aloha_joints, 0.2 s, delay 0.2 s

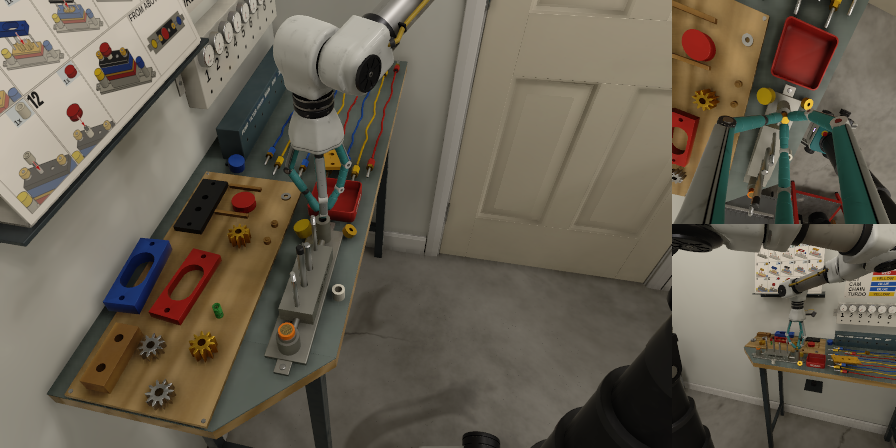R joints 81 60 -105 119 74 -73 -108, 482 -278 81, -1 0 -100, -98 18 0, 9, tips 0 -9 199, 11 6 199, -8 5 199. Torso joints 503. Base. Camera 314 303 663, 17 -67 -72, -98 -21 -3
[1.414, 1.048, -1.839, 2.069, 1.295, -1.267, -1.882, 0.05, 0.000, -0.009, 0.199, 0.011, 0.006, 0.199, -0.008, 0.005, 0.199, 0.503, 0.000, 0.000, 0.000]

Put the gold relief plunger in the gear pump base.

[1.398, 1.050, -1.843, 2.069, 1.265, -1.242, -1.874, 0.00, 0.000, 0.002, 0.195, -0.005, -0.003, 0.192, 0.007, -0.004, 0.192, 0.503, 0.000, 0.000, 0.000]
